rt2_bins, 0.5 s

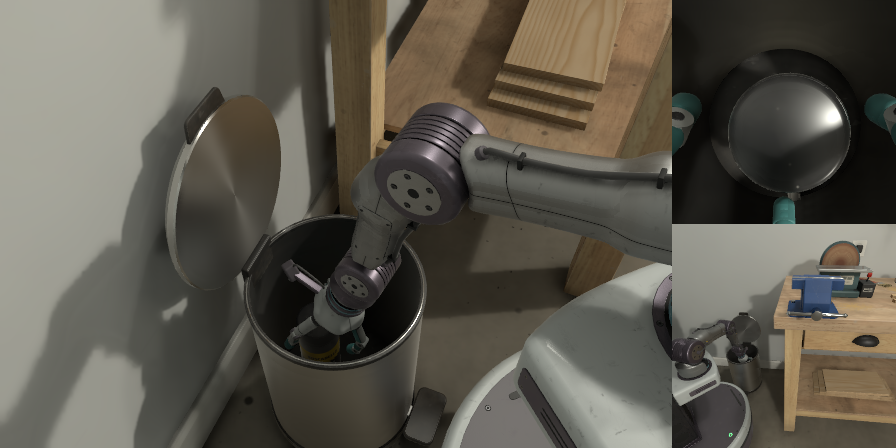R 410 266 210, 27 20 -94, 15 -97 -17, 97, tips 0 -58 123, 49 29 123, -43 25 124. Camera -79 404 1086, 60 -20 -78, -37 -93 -4

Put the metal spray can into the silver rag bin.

0 125 126 216 129 127 128 41 128 129 128 124 125 128 128 128 128
